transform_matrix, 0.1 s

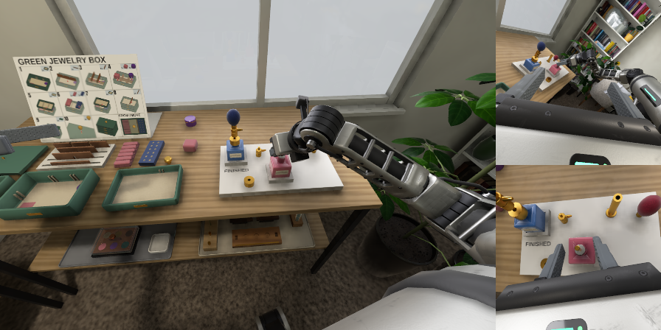R 475 -261 881, 61 -5 -79, -9 -100 0, 50. L 423 190 1085, 6 -100 -7, -90 -9 42, 110. Camera 116 -27 1253, 65 -23 -72, -34 -94 0
right matrix: 0.791 -0.085 0.606 0.475 -0.071 -0.996 -0.048 -0.261 0.607 -0.005 -0.794 0.881; gripper: 0.050
left matrix: 0.426 -0.902 0.061 0.423 -0.040 -0.087 -0.995 0.190 0.904 0.422 -0.073 1.085; gripper: 0.110

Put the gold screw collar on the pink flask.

right matrix: 0.796 -0.068 0.602 0.468 -0.047 -0.998 -0.051 -0.259 0.604 0.012 -0.797 0.895
left matrix: 0.426 -0.902 0.063 0.423 -0.040 -0.089 -0.995 0.190 0.904 0.422 -0.073 1.085
